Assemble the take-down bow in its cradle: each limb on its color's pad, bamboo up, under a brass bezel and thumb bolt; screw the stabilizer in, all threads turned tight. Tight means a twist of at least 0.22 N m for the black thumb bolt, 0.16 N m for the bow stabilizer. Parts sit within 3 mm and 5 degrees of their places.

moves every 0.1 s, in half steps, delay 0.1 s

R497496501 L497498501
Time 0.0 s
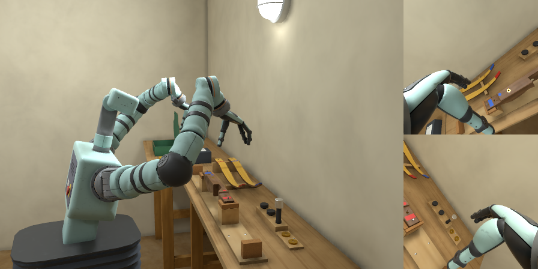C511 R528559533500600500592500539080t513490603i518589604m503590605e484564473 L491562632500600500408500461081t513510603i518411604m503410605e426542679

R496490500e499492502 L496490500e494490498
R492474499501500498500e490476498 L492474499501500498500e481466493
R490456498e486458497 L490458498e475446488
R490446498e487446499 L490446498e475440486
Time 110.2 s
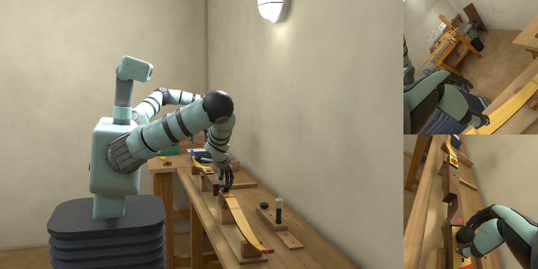C511 R524610575500600500548500588034t512516604i518562605m504563605e513525493 L498591701501600501598499518058t513496605i517426605m503425606e451533690

R499498497t500504500i500495500m500495500
R497498497500502500500t500502500i500498500m500499500
R497498497500508500500t501510498i499494498m500498499
R499498497500518500500t502517496i499489497m500495498
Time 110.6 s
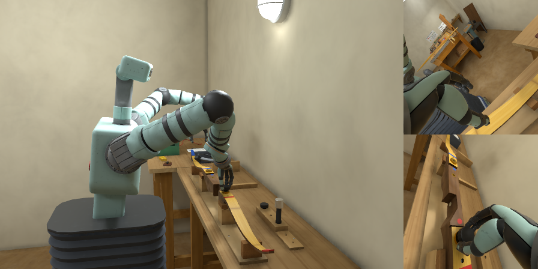C511 R524610576500600500550500587030t512517604i518560606m504560606e513526493 L498591701501600501598499518058t513496605i517426605m503425606e451533690

R499498497500536500500t502519495i499487497m500494498
R499498497500558500500t502520495i499486497m500492498
R499498497500586500500t501516496i499488497m500493498
R501498498499606497500t501514496i500489497m500494498e507486591
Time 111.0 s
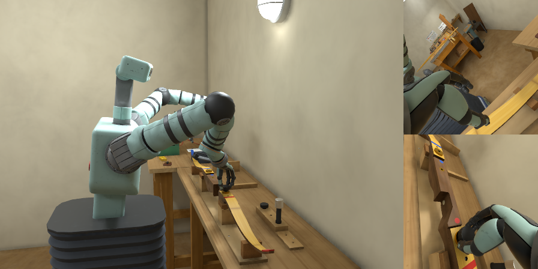C511 R524610576499600500571501571027t513520604i518559605m504559605e514527496 L498591701501600501598499518058t513496605i517426605m503425606e451533690

R501498498499614497500t501516496i500488497m500493498
R499498497499616497500t502519495i499488497
R500498496498616499500t503520494i499487496
R498498495498616499500
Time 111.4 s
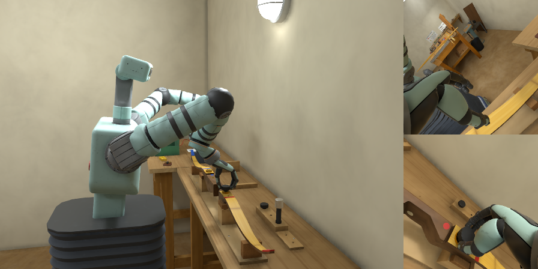C511 R525611576500600500600500495027t512519604i518558605m504559605e515525516 L498591701501600501598499518058t513496605i517426605m503425606e451533690

R498498495498616499500
R498496495500616500500
R497496497500616500500
R497498497498614499500
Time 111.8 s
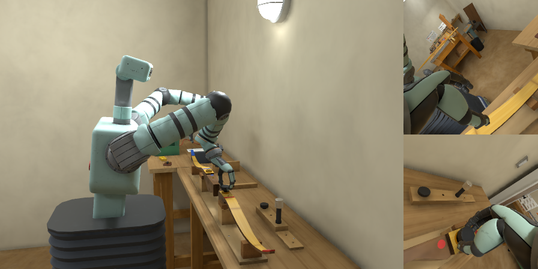C511 R525611575499600500558501419026t512519604i519558605m504559605e514529531 L498591701501600501598499518058t513496605i517426605m503425606e451533690

R497498497498614499500
R497498497501614498500e523558492
R495498496501614498500
R495498496500614500500
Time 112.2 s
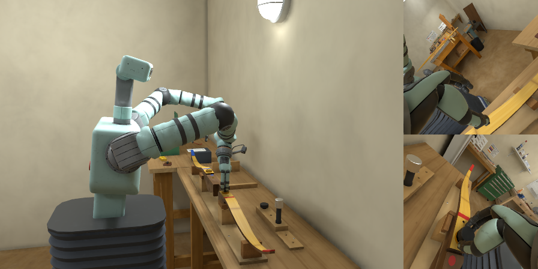C511 R525611575500600500474500403026t512519604i519558605m504559605e518539533 L498591701501600501598499518058t513496605i517426605m503425606e451533690

R495498496500614500500
R494498498500616500500
R494498498500616500500t501513497i499491498m500495498
R494498498500616500500t501516496i498490497
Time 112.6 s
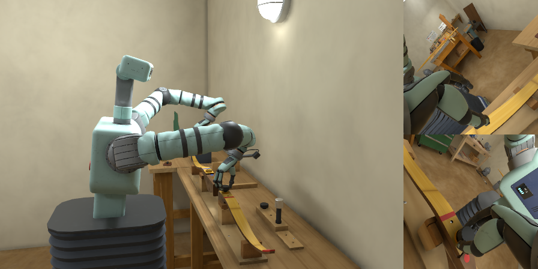C511 R525611575500600500405500469026t513519604i519558605m504559605e524557515 L498591701501600501598499518058t513496605i517426605m503425606e451533691

R496498499500616500500t501518496i499488497m500494498
R496498499500616500500t501520494i499487496
R496498499500616500500
R498498499500614500500m500493498
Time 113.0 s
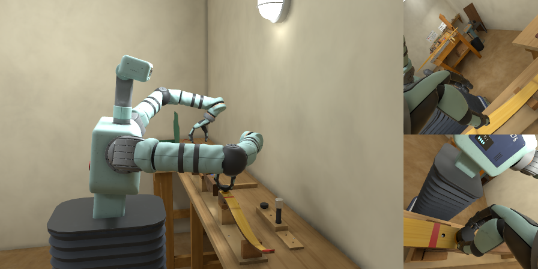C511 R524611575501600500410501544026t512519604i518558605m503558605e523567499 L498591701501600501598499518058t513496605i517426605m503425606e451533691

R498498499502602501500e477534433
R498498499502588501500
R498498499500568500500
R498498499500550500500
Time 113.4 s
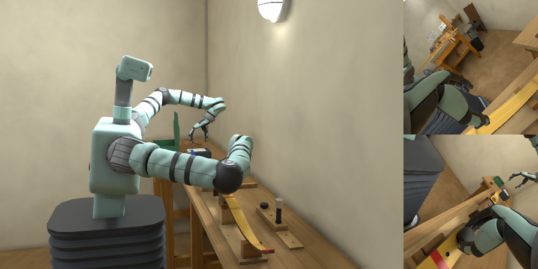C511 R524611575500600500466500594026t511519604i518558605m503559605e519573484 L498591701501600500598499518058t513496605i517426605m503425606e451533690

R496498499500528500500
Rt504517496i499490497m501494498
Rt504514497i499492498m501495498
hold
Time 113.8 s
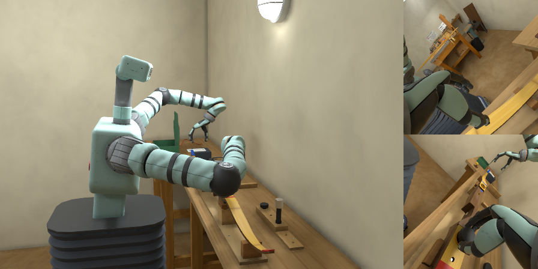C511 R524611575499600500490500599026t511519604i518558605m503559605e517574481 L498591701501600501598499518058t513496605i517426605m503425606e451533690

Rt503511498i499494499m500496499
Rt501504500i500498500m500499500
R499498497501498498500t499500500i501500500m500501500
R499498497500490500500t500499500i500501500m500501500
R497498497500482500500t500499500i500502500m500502500
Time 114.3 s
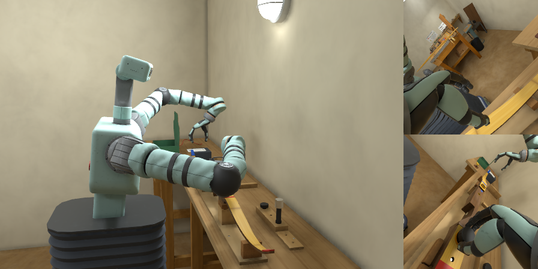C511 R524611575500600500488500599029t511517604i518559605m504560605e517574481 L498591701501600501598499518058t513496605i517426605m503425606e451533690

R499498497500464500500t500498500i500502500m500502500
R499498497500442500500t500495500i500505500m500505500
R499498497500416500500t501496500
R499498497500396500500
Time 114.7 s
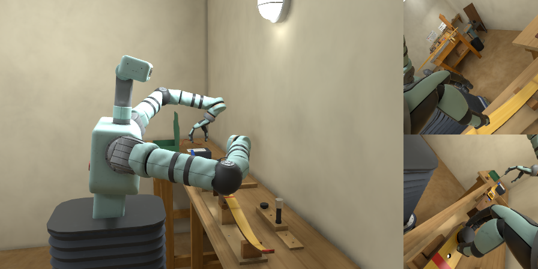C511 R524611575500600500462500592034t511515604i518562605m504563605e519573484 L498591701501600501598499518058t513496605i517426605m503425606e451533690

R499496497500388500500
R499494497500388500500i500501500
R498494499500388500500
R499496497500388500500
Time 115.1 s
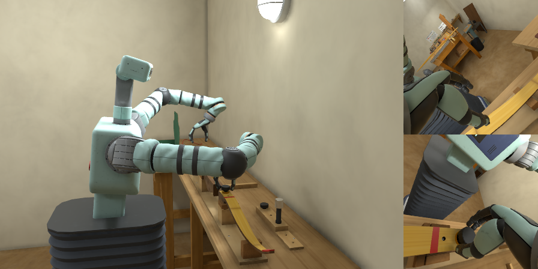C511 R524611575500600501403500525040t512513604i518565605m504566605e524562506 L498591701501600501598499518058t513496605i517426605m503425606e451533690

R499496497498386499500
R499496497499386497500
R501496498499388497500
R501496498499388497500
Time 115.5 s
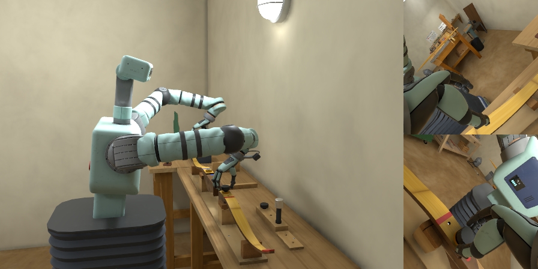C511 R524611575499600501412500453040t512513604i518566605m504566605e523552521 L498591701501600501598499518058t513496605i517426605m503425606e451533690

R500498496499386497500
R500498496499386497500
R501496498501386498500
R501496498501386498500
